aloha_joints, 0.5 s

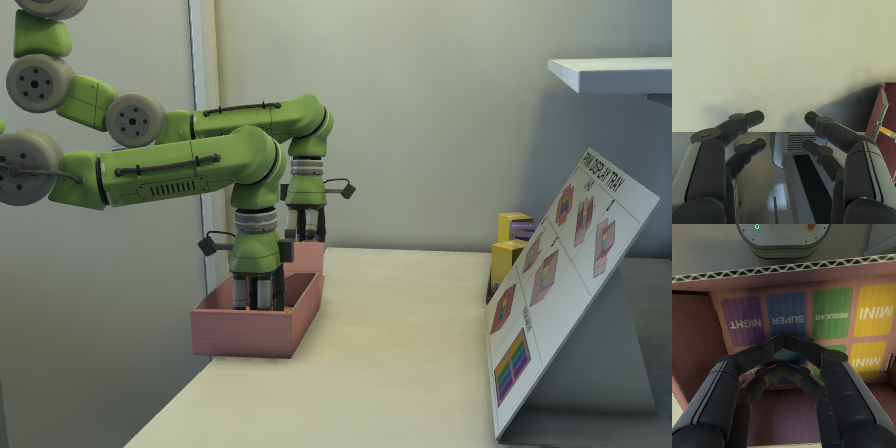R joints -23 6 37 53 141 117 74, 507 -11 16, 0 1 -100, 0 100 1, 0, tips 19 -5 145, 18 4 145, -18 3 145, -18 -6 145. L joints 18 -10 64 40 51 -121 118, 493 292 45, 0 -17 -99, 7 -98 17, 44, tips 19 30 147, 18 -30 146, -18 -30 147, -18 31 147. Torso joints 752. Base. Camera 868 -1043 405, -23 95 -21, 97 23 -2
[0.318, -0.173, 1.122, 0.705, 0.887, -2.110, 2.063, 0.35, 0.019, 0.030, 0.147, 0.018, -0.030, 0.146, -0.018, -0.030, 0.147, -0.018, 0.031, 0.147, -0.406, 0.101, 0.645, 0.926, 2.458, 2.049, 1.285, 0.00, 0.019, -0.005, 0.145, 0.018, 0.004, 0.145, -0.018, 0.003, 0.145, -0.018, -0.006, 0.145, 0.752, 0.000, 0.000, 0.000]

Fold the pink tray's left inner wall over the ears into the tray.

[0.021, -0.201, 1.220, 0.704, 0.787, -2.175, 2.385, 0.35, 0.019, 0.030, 0.146, 0.018, -0.030, 0.147, -0.018, -0.030, 0.147, -0.018, 0.031, 0.147, -0.404, 0.104, 0.641, 0.900, 2.474, 2.015, 1.300, 0.00, 0.018, 0.024, 0.126, 0.018, -0.037, 0.112, -0.018, -0.038, 0.112, -0.018, 0.034, 0.114, 0.751, 0.000, 0.000, 0.000]
